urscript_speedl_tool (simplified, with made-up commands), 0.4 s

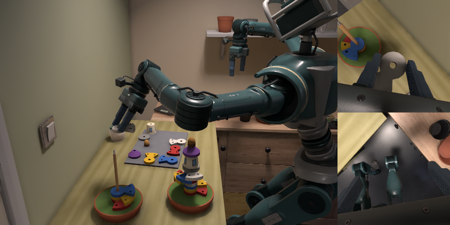R 328 351 1380, 0 100 0, 59 0 81, 110. L -171 410 890, -50 82 -28, -50 -1 87, 43. Base. Camera 649, 0 38 93, 100 1 0

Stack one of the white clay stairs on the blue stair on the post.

right: speedl(in_tool([0.000, 0.000, 0.000, 0.00, 0.00, 0.00]), a=5)
right: rq_move(0)
left: speedl(in_tool([0.063, -0.063, 0.025, 0.41, 0.00, -0.58]), a=5)
left: rq_move(178)
set_base([0.000, 0.000, 0.000])
